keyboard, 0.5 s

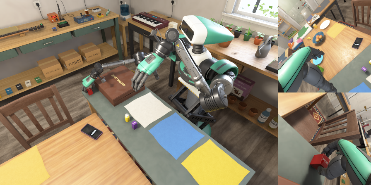R -434 890 1000, -18 95 24, -80 0 -60, 31, tips 15 23 124, 23 70 126, 7 70 125, -10 41 57, -21 41 52. L 11 472 576, 0 100 0, 89 0 46, 96, tips 15 12 123, 21 -106 124, 4 -106 125, -13 -107 122, -28 -104 102. Base. Camera 1717, -3 68 73, 100 4 0

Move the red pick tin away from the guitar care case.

R> d19 r50 s21 x15 little -1 2 -2
